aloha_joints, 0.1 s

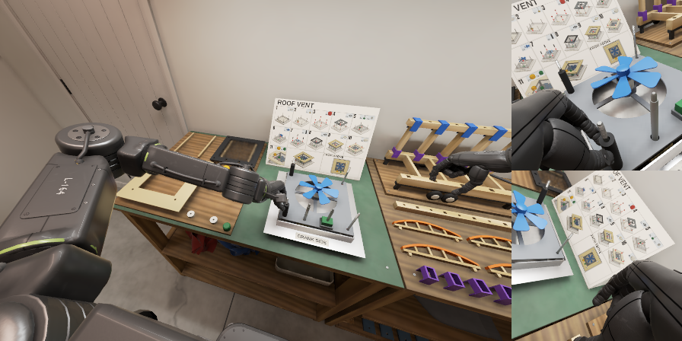R joints 105 73 -95 92 106 -64 -18, 541 -363 226, -1 1 -100, 82 58 0, 24, tips 13 14 105, 13 65 106, 5 37 62, -8 33 56, -18 32 50. L joints 95 43 -107 129 43 -54 105, 452 21 117, -4 -41 -91, -99 13 -1, 1, tips 13 -30 105, 13 -51 105, 6 -37 56, -9 -35 50, -18 -34 45. Torso joints 727. Base. Camera 134 20 543, 71 19 -68, 26 -97 0
[1.660, 0.748, -1.865, 2.250, 0.747, -0.938, 1.831, 0.01, 0.013, -0.030, 0.105, 0.013, -0.051, 0.105, 0.006, -0.037, 0.056, -0.009, -0.035, 0.050, -0.018, -0.034, 0.045, 1.829, 1.269, -1.652, 1.597, 1.844, -1.115, -0.309, 0.30, 0.013, 0.014, 0.105, 0.013, 0.065, 0.106, 0.005, 0.037, 0.062, -0.008, 0.033, 0.056, -0.018, 0.032, 0.050, 0.727, 0.000, 0.000, 0.000]

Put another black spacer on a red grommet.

[1.662, 0.747, -1.864, 2.251, 0.749, -0.940, 1.831, 0.00, 0.013, -0.034, 0.104, 0.013, -0.048, 0.105, 0.006, -0.037, 0.056, -0.009, -0.035, 0.051, -0.018, -0.034, 0.046, 1.834, 1.306, -1.648, 1.601, 1.829, -1.127, -0.300, 0.30, 0.013, 0.013, 0.105, 0.013, 0.064, 0.106, 0.005, 0.037, 0.062, -0.009, 0.034, 0.055, -0.018, 0.033, 0.050, 0.727, 0.000, 0.000, 0.000]
